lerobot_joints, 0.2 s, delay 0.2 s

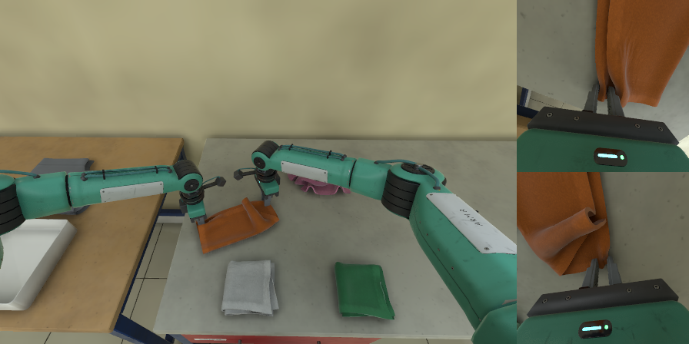R joints 69 13 -91 69 75 -79 -52, 641 -27 815, -4 -1 -100, 94 34 -5, 17. L joints 72 40 -99 96 76 -72 -12, 554 191 815, -5 -2 -100, -95 -32 6, 17. Torso joints 691. Base. Head 0 46. Camera 136 1 1483, 69 0 -72, 0 -100 0
{"right_j1.pos": 69.5, "right_j2.pos": 13.0, "right_j3.pos": -91.5, "right_j4.pos": 68.9, "right_j5.pos": 74.9, "right_j6.pos": -79.1, "right_j7.pos": -52.1, "right_grip.pos": 16, "left_j1.pos": 71.8, "left_j2.pos": 39.5, "left_j3.pos": -99.1, "left_j4.pos": 96.2, "left_j5.pos": 76.3, "left_j6.pos": -71.9, "left_j7.pos": -11.6, "left_grip.pos": 16, "t1.pos": 691.3, "forward.pos": 0.0, "left.pos": 0.0, "turn_left.pos": 0.0, "pan.pos": -0.1, "tilt.pos": 45.8}

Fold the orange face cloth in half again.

{"right_j1.pos": 69.2, "right_j2.pos": 13.9, "right_j3.pos": -91.7, "right_j4.pos": 70.7, "right_j5.pos": 74.4, "right_j6.pos": -79.2, "right_j7.pos": -51.0, "right_grip.pos": 8, "left_j1.pos": 71.5, "left_j2.pos": 39.9, "left_j3.pos": -99.3, "left_j4.pos": 97.6, "left_j5.pos": 75.4, "left_j6.pos": -71.6, "left_j7.pos": -10.0, "left_grip.pos": 8, "t1.pos": 690.9, "forward.pos": 0.0, "left.pos": -0.2, "turn_left.pos": 0.0, "pan.pos": -0.1, "tilt.pos": 45.8}
